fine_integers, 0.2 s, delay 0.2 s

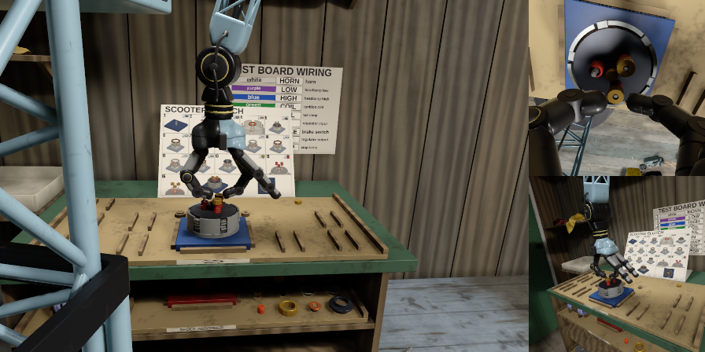R 512 -80 117, 1 1 -100, 40 -92 0, 20, tips 0 -23 158, 30 124 157, 0 21 161, -30 124 157. Camera -281 -303 405, 95 15 -28, 16 -99 4
51163,-7960,11655,-30702,-6439,-136,2010,0,-2266,15824,3034,12443,15720,0,2074,16063,-3034,12420,15733

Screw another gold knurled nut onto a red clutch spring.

51291,-7834,11718,-24347,-19929,-49,2040,0,-2247,15826,3034,12434,15728,0,2083,16055,-3034,12438,15781
